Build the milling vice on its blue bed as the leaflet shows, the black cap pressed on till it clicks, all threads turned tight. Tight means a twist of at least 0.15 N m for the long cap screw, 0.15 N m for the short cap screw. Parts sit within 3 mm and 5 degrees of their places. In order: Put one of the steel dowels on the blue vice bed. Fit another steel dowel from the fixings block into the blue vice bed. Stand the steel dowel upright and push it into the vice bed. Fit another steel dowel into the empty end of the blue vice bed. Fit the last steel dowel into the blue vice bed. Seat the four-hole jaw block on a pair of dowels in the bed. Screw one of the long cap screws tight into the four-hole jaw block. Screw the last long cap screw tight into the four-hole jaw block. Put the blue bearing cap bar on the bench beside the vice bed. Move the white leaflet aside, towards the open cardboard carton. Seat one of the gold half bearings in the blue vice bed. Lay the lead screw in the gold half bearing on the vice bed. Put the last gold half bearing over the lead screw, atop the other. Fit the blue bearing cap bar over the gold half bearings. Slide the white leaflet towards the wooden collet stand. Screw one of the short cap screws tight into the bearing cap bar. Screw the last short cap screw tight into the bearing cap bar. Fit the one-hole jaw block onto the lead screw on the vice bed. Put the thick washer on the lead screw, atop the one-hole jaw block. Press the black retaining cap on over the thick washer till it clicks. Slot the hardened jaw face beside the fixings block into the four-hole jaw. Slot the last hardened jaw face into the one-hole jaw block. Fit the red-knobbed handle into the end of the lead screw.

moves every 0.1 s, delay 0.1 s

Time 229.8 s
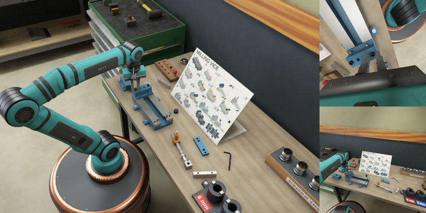C544 R470732522501600500408501460019

R500499500500429500500
R499499500500429500500
R499499500499429500500
R499499500499430500500
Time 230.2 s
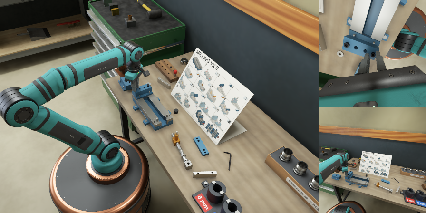C544 R470732522501600501467501406019

R500500500499447500500
R500500500500469500500
hold
hold
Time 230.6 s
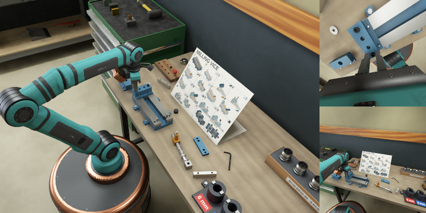C544 R470732522501600501522501403019

hold
hold
R500499501500503500482
R500499501500510500500
R500499501500529500500
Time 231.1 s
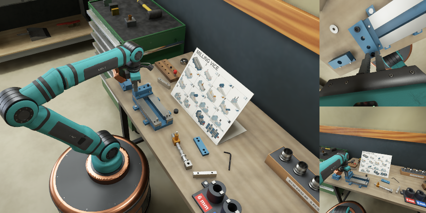C544 R470732522501600501523501403011

R500499501500549500500
R500499501500563500500
R500499501500570500500
R500499501501571500500
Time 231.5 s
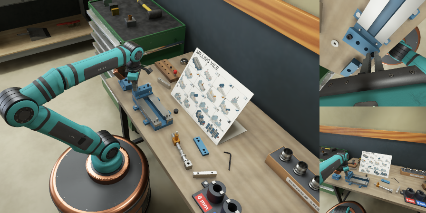C544 R470732522501600500479500402011

R500499501501572500500
R500499501501572500500
R500499501501572500500
R500499501500572499500
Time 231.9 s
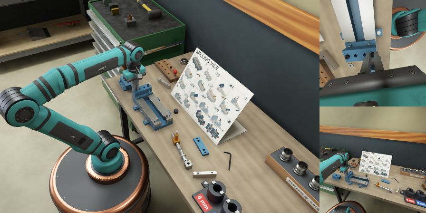C544 R470732522501600500414500449011

R500499501500572499500
R500499501500572499500
R500499501500572499500
R500499501500572499500
